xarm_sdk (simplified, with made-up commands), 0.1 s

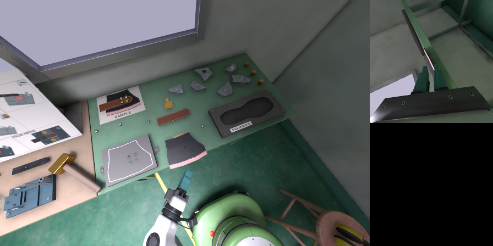R 496 160 12, 67 -71 -22, 0 29 -96, 16. Base. Head -22 67. Camera 496 173 552, 36 -15 -92, -38 -93 0
arm.set_servo_cartesian([495.6, 159.6, 12.3, -102.7, 11.1, -139.5])
arm.set_gripper_position(143)
base.move(0.0, 0.0, 0.0)
head.move(-22.1, 67.0)

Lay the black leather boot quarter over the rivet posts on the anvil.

arm.set_servo_cartesian([498.0, 161.3, 4.9, -94.1, 8.6, -136.6])
base.move(0.0, -0.1, 0.0)
head.move(-22.0, 66.9)
